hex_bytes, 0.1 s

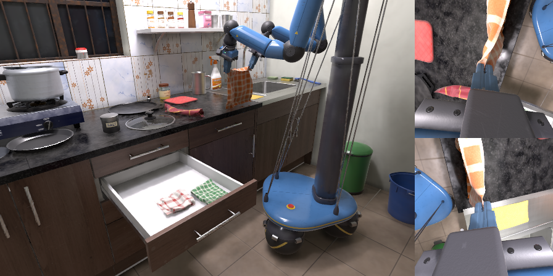R 257 155 1521, -37 92 11, -64 -34 69, 2. L 101 156 1378, -7 92 38, 64 34 -69, 2. Base. Camera 1182, -1 37 93, 100 4 0

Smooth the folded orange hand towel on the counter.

82E80779B7D97FD7FCFAD80880579E833815801FF5800800800
